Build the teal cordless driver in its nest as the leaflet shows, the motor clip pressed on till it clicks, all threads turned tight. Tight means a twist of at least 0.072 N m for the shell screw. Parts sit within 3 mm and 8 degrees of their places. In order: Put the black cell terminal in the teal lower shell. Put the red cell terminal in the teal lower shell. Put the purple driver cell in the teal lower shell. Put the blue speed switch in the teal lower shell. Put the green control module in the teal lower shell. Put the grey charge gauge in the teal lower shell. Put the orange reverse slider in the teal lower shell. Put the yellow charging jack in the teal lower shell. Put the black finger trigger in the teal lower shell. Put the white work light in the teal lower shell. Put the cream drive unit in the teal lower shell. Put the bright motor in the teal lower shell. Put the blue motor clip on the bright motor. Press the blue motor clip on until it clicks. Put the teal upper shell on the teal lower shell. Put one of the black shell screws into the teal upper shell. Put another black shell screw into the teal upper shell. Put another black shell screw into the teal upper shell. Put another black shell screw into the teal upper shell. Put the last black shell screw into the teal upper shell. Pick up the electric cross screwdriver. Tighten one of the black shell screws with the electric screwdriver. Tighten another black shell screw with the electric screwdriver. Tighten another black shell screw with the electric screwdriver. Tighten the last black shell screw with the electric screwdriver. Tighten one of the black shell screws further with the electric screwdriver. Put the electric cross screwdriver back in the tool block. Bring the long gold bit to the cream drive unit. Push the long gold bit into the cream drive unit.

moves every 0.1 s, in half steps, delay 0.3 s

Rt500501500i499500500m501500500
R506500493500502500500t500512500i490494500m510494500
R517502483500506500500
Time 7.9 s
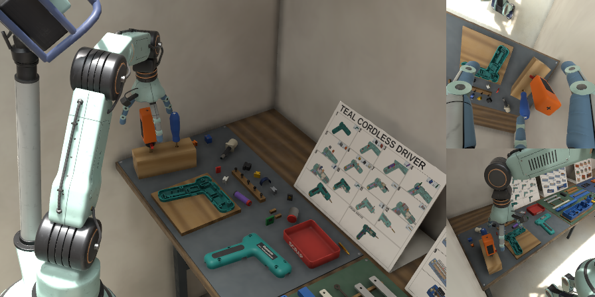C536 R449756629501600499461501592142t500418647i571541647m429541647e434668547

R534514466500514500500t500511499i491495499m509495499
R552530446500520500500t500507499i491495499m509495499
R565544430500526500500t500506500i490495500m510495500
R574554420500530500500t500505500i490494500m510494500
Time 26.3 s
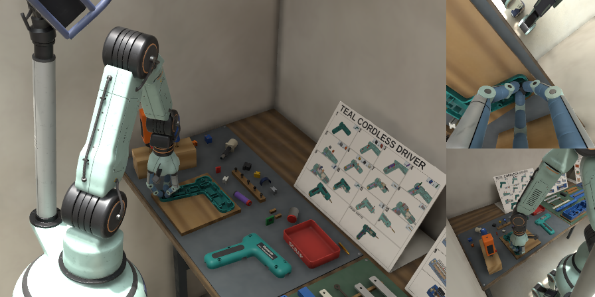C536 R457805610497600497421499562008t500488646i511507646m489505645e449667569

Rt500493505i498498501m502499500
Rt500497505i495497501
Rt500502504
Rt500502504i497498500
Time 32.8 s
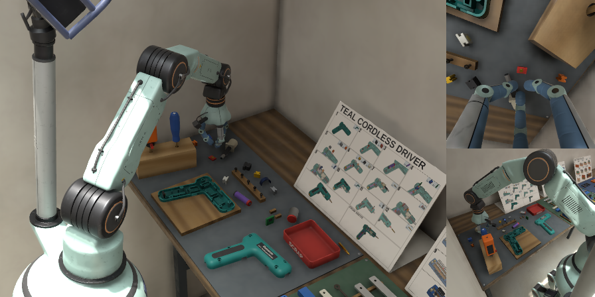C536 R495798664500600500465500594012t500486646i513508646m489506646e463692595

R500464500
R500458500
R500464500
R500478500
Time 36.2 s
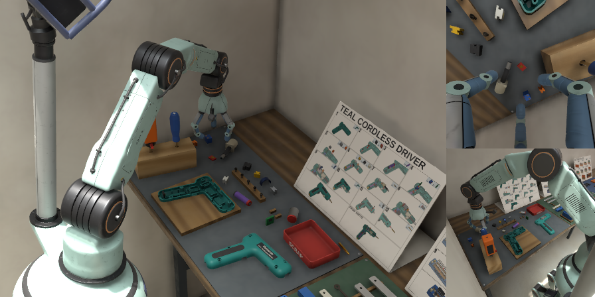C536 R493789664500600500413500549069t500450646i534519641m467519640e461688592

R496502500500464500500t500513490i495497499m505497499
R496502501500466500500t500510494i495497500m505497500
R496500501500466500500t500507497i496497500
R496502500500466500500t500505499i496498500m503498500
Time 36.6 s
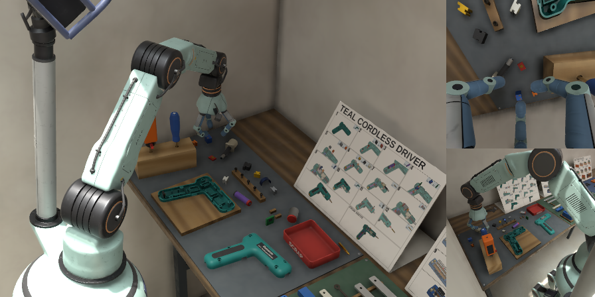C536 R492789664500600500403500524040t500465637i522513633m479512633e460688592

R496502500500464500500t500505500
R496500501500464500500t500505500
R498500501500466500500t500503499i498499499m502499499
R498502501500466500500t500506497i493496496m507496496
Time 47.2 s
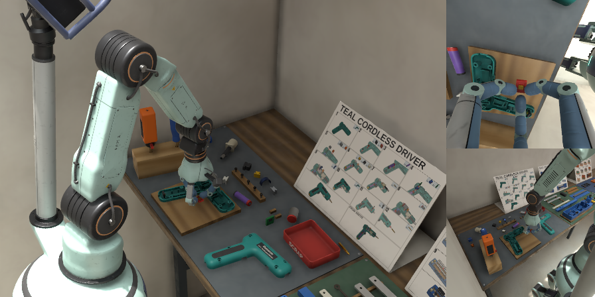C536 R482796589500600501402500479013t500484633i514508632m491505630e450661551

R500526500
R500512500
hold
hold
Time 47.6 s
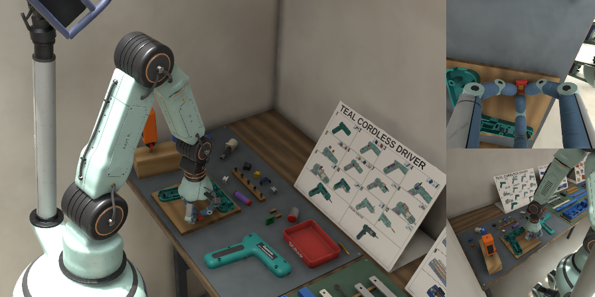C536 R482808586500600500402500480013t500484633i514508632m491505630e458666559

hold
R500502500
R500506500
R500506500t500504497i497496498
R500500500
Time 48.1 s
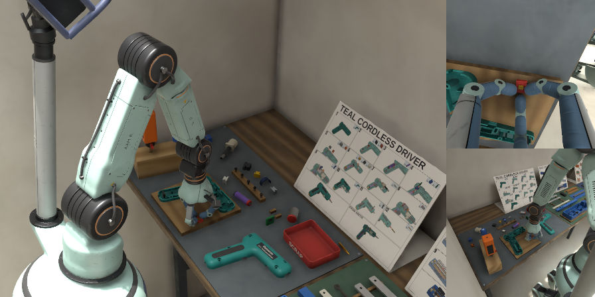C536 R482810586500600500402500480013t500484633i514508632m491505630e459667560

hold
hold
hold
hold
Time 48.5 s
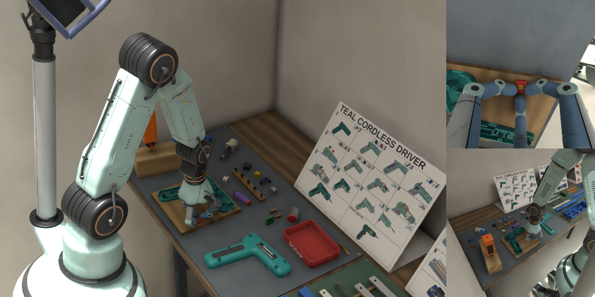C536 R482810586500600500402500480012t500485632i514508632m491505630e459667561

hold
Ri496497498
Rt500501499i498498499
Rt500499500i501500500
Rt500497500i503501500m498501500
Rt500495500i505502500m496503500
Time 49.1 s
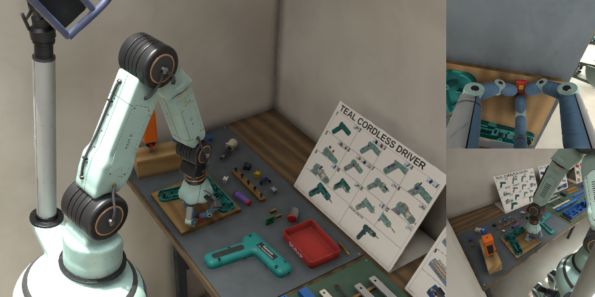C536 R482810586500600500402500480012t500485632i514508633m491505630e459667561

Ri504502500m495503500
Ri503502500
Ri502502500
hold
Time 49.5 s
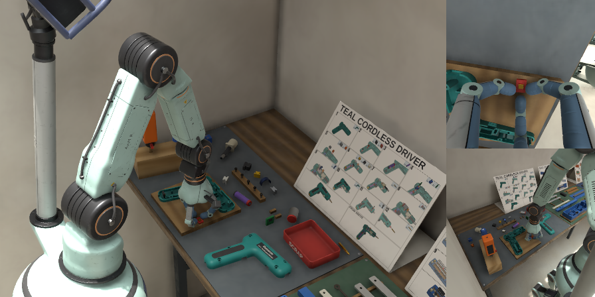C536 R482810586500600500402500480017t500482632i516509632m489506630e459667561

Ri501500500
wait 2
R502490499501508502500t500501500i499500500m498501502
R504480499503520503500t500505498i495498497m503498499
R509476495506536504500t500509495i488494493m509495495
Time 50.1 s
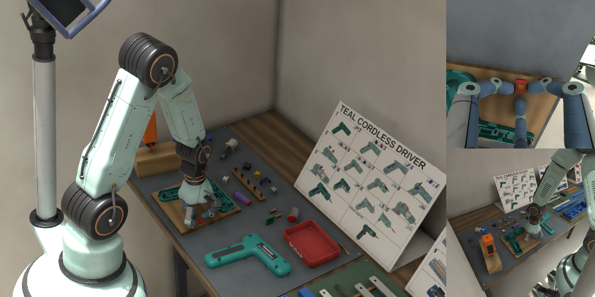C536 R482810586500600500402500480024t500479632i519511632m486509630e459667561

R511478489507554508500t500501501i497499501m499500502
R514480491506568510500t500502500i497498500m502499500
R515484490507574512500t500496503i504502504m494503504
R515486490508576514500
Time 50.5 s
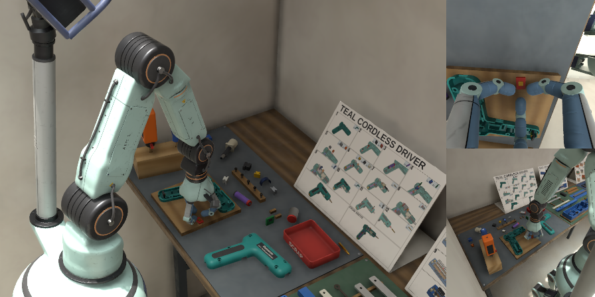C536 R482807586498600502400498495016t500484630i515509630m488507630e457665557

R513488489506572515500
R514492491503564514500
R510496492501552515500
R505502496502534510500
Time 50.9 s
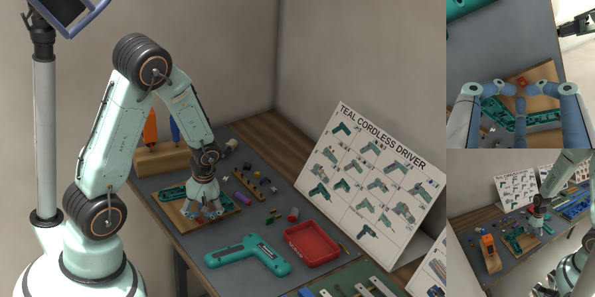C536 R485803584493599510413489547018t500483632i515508632m486508632e457664553

R502506499500520506500
hold
R502502499500502500500
hold
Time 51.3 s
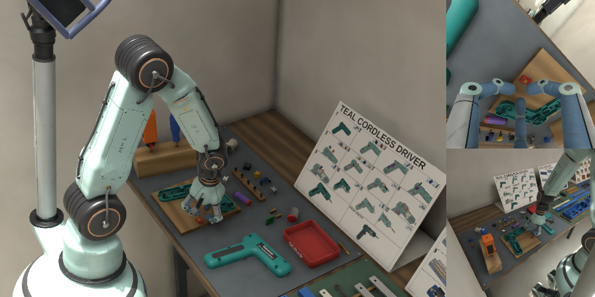C536 R487802582488598516439480577020t500482632i516509632m484509632e458664551

hold
R497504499503500503500
R495510498508500505500
R493518494515500511500
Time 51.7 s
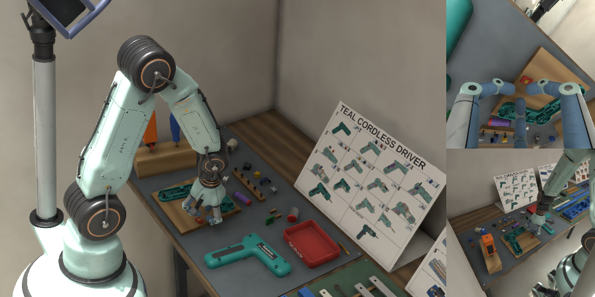C536 R487803582488598516443480579020t500482632i516509632m484509632e459664551

R493524492521500516500
R496524495518500513500
R499522496512502508500
R499516498
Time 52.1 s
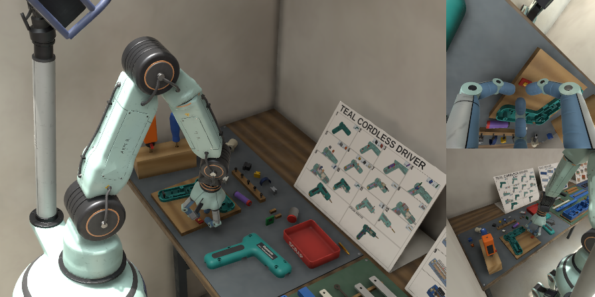C536 R486805582483596523444472578020t500482632i516509632m484509632e463666551

R498510501
hold
R500502500
hold
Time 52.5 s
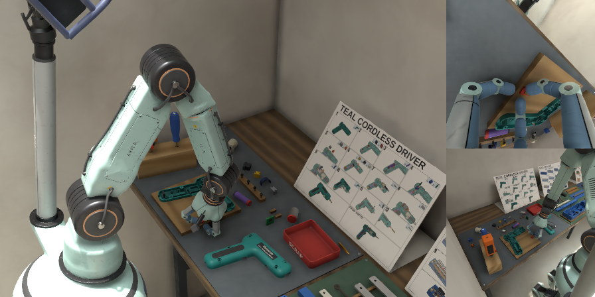C536 R485810581477592532447461575020t500482632i516509632m484509632e470670551

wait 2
R500502500
R500506500
R500508500
R500508500
R500500500
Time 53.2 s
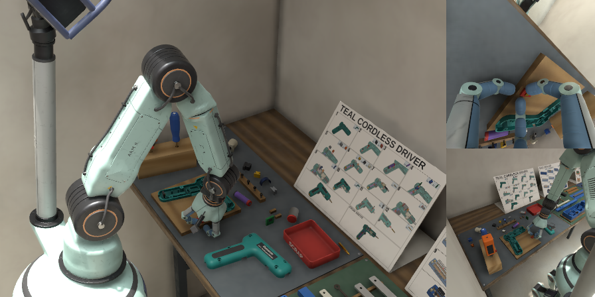C536 R485810581477592532447461575020t500482632i516509632m484509632e471670552

hold
hold
hold
hold
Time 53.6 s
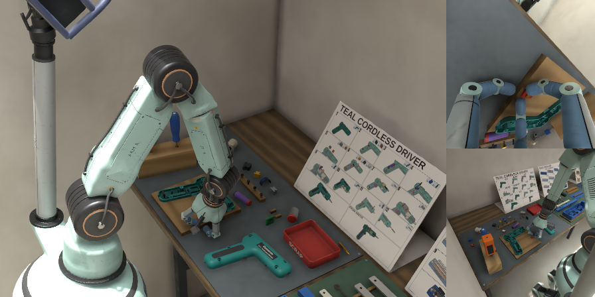C536 R485811581477592532447461575021t500482632i516509632m484509632e471671552

hold
Rt500501500i499500500m501500500
Rt500503499i496498498m504498498
Rt500504498
Ri496497498m504497498
Rt500502499i496498498
hold
R500500500m504499498
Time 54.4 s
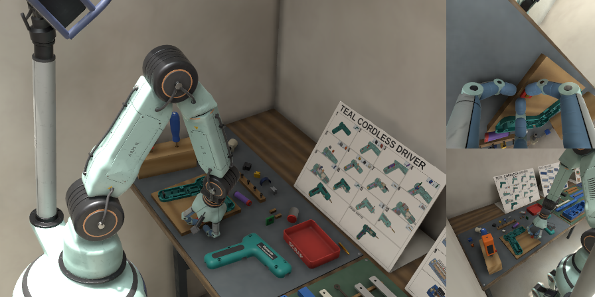C536 R485811581477592532447461575017t500484632i515508632m485508632e471671552

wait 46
R500498500
hold
R500494500
R500492500
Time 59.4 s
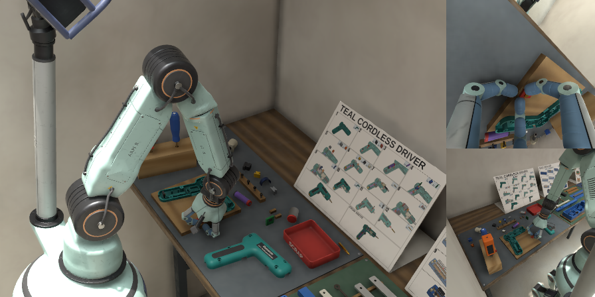C536 R485811581477592532447461575015t500486631i515507632m485507632e471671552

R499492498
R500492500
R500494500
R500496500
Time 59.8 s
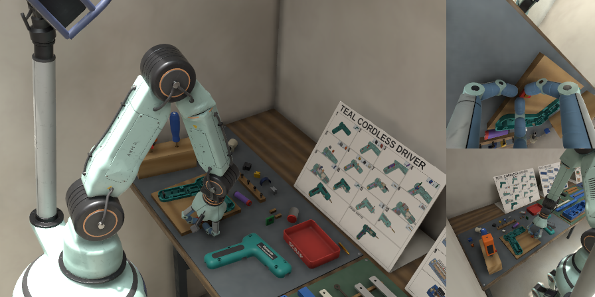C536 R485809581477592532447461575015t500486631i515507632m485507632e470670552

hold
hold
hold
hold
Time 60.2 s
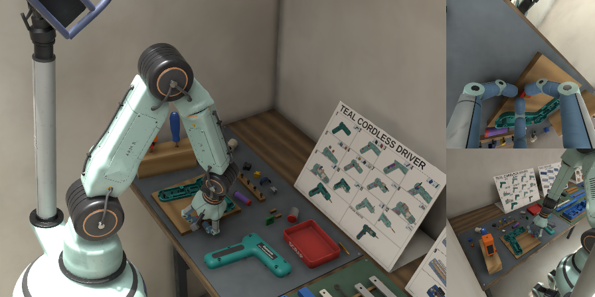C536 R485808581477592532447461575015t500486631i515507632m485507632e469669551

R500498500495500498500
R498496501488500492500
R496492501480502486500
R496488501469504482500
R497488503466506479500
R497488503468506478500
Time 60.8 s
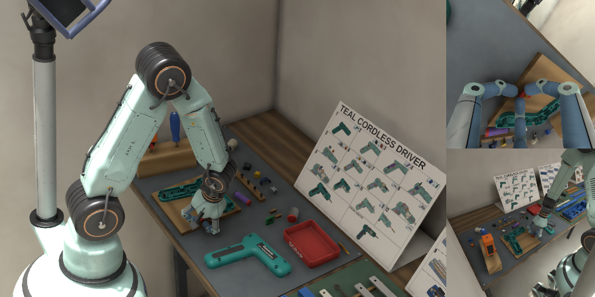C536 R485808581480594528446466577015t500486631i515507632m485507632e467668551

R497488503469504480500
R497488503465504477500
R497490503462506474500
R498494505460504473500
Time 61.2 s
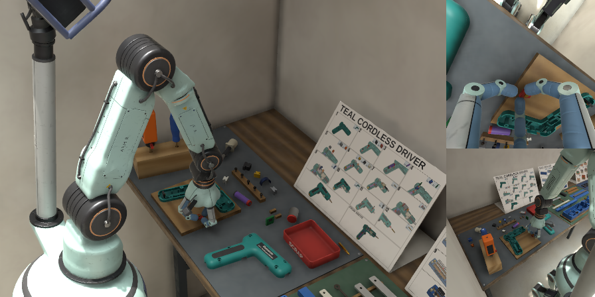C536 R485806581495600505445493583015t500486631i515507632m485507632e458664554

R497496508455502472500
R497498510453502471500
R495498510453502471500
R494500511453500471500
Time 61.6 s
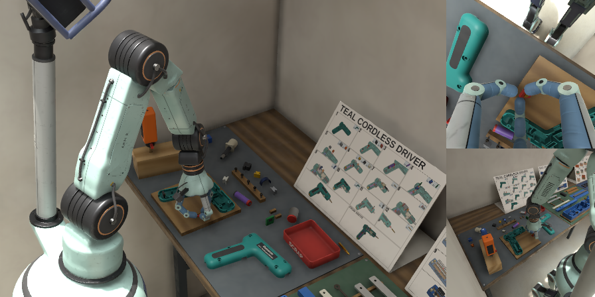C536 R485803581513597478449526582015t500486631i515507632m485507632e454665561

R494500511454500470500
R493500509455500472500
R494500507455500472500
R496504506464500478500
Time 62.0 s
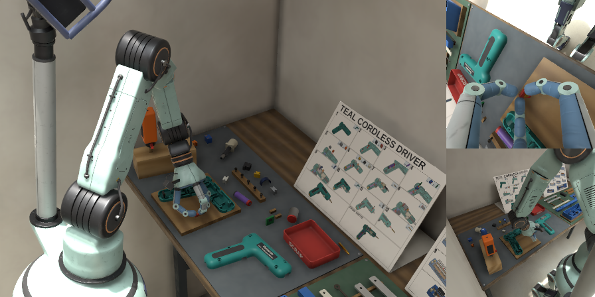C536 R484802582532578446459563566015t500486631i515507632m485507632e454675579

R497510503473500485500
R498510501484500491500
R500508500
hold
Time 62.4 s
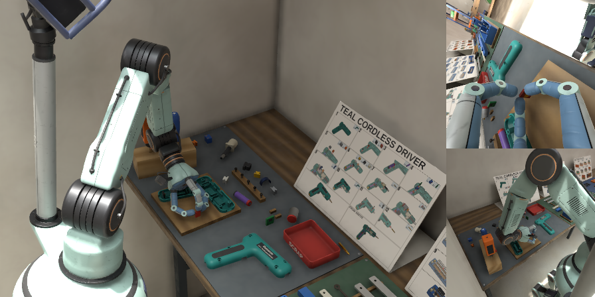C536 R484802584545550426474587542015t500486631i515507632m485507632e453689597

hold
hold
R500502500
hold
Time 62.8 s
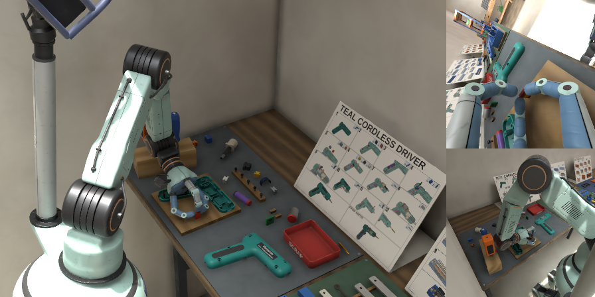C536 R483803584547542423478591536015t500486631i515507632m485507632e453694602

R500500500
hold
hold
hold
R500502500
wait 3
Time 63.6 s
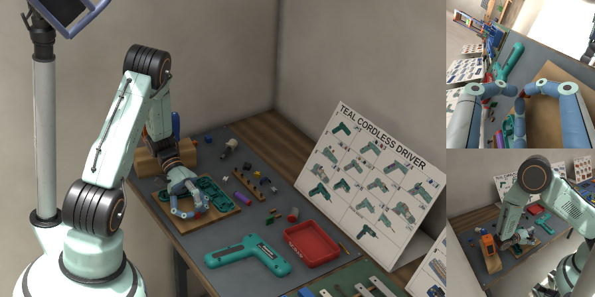C536 R483803584547542423478591536015t500486631i515507632m485507632e453694602

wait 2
R500502500
R500504500
R500506500
R500506500
R500506500
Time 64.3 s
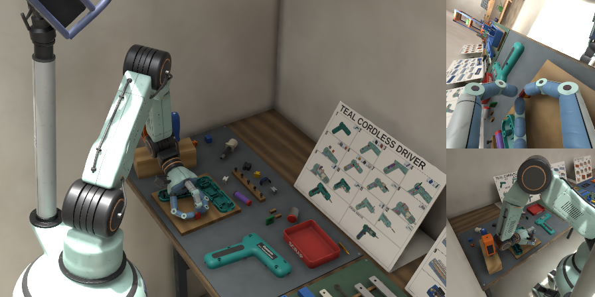C536 R483804584547542423478591536015t500486631i515507632m485507632e453695602

R500506500
R500506500
R500498500
hold
